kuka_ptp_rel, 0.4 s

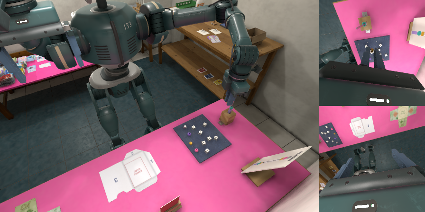R joints 152 34 -122 81 -44 106 -141, 416 -220 487, 0 0 -100, 0 -100 0, 110. L joints 112 53 -117 90 -77 81 -78, 501 320 190, 0 0 -100, 93 -36 0, 13. Torso joints 376. Base. Camera 817 -159 702, -61 31 -73, 47 88 -3

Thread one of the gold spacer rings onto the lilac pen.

R: PTP_REL {A1 -0.04, A2 0.10, A3 -0.04, A4 0.28, A5 -0.05, A6 -0.20, A7 0.09}
L: PTP_REL {A1 6.52, A2 4.37, A3 -0.94, A4 -0.89, A5 1.60, A6 5.61, A7 10.21}
L: GRIP(9.9)
SET_torso({t1 1.4})
